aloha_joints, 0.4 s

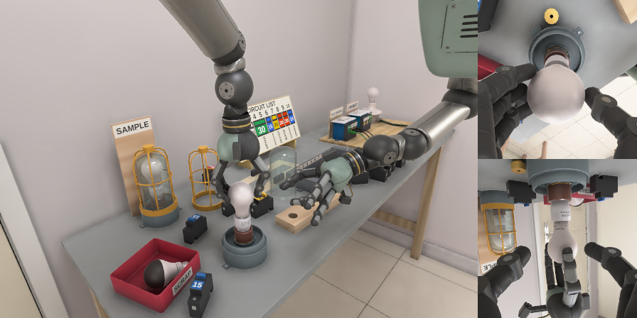R joints 0 29 -74 113 23 -18 -81, 346 116 149, 61 71 -34, -76 65 -1, 57, tips 0 -38 145, 23 100 131, 0 36 146, -23 99 132. L joints 99 41 -126 119 -60 -8 -160, 420 212 174, 0 0 -100, -81 -59 0, 58, tips 0 37 145, 23 -30 146, 0 -39 147, -23 -31 146. Torso joints 911. Base. Camera 34 656 494, 61 -70 -38, -77 -63 -6
[1.724, 0.710, -2.206, 2.072, -1.043, -0.146, -2.794, 0.46, 0.000, 0.037, 0.145, 0.023, -0.030, 0.146, 0.000, -0.039, 0.147, -0.023, -0.031, 0.146, 0.000, 0.512, -1.293, 1.971, 0.403, -0.315, -1.416, 0.45, 0.000, -0.038, 0.145, 0.023, 0.100, 0.131, 0.000, 0.036, 0.146, -0.023, 0.099, 0.132, 0.911, 0.000, 0.000, 0.000]

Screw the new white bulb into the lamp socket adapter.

[1.679, 0.735, -2.144, 2.070, -1.089, -0.167, -2.291, 0.58, 0.000, 0.045, 0.145, 0.023, -0.043, 0.146, 0.000, -0.045, 0.147, -0.023, -0.042, 0.146, 0.000, 0.512, -1.293, 1.972, 0.402, -0.316, -1.415, 0.45, 0.000, -0.039, 0.145, 0.023, 0.103, 0.128, 0.000, 0.037, 0.146, -0.023, 0.103, 0.128, 0.911, 0.000, 0.000, 0.000]
